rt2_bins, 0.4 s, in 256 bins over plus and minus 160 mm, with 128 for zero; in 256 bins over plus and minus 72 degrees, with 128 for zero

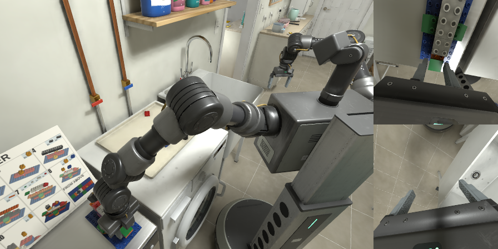R 576 -173 142, 0 0 -100, 0 100 0, 110. L -157 731 63, 0 1 -100, 72 -69 -1, 39. Base. Camera -460 598 733, 76 -14 -63, -15 -99 3

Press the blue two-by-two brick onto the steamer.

0 128 128 128 128 128 128 0 138 126 155 128 128 132 167 128 128 128
